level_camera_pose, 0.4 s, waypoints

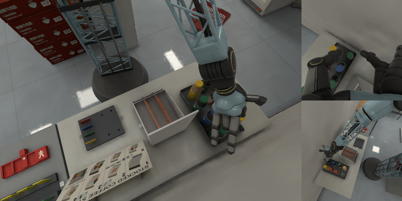R 305 588 149, 49 78 -39, -59 -4 -81, 52, tips 0 -39 176, 30 125 157, 0 36 178, -30 125 157. Base. Camera 902, -4 93 38, 100 4 0
R576647287549578461441496419052t500500500i500500500m500500500r500500500 B500500500

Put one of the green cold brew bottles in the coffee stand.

R577684286553577465447498415051
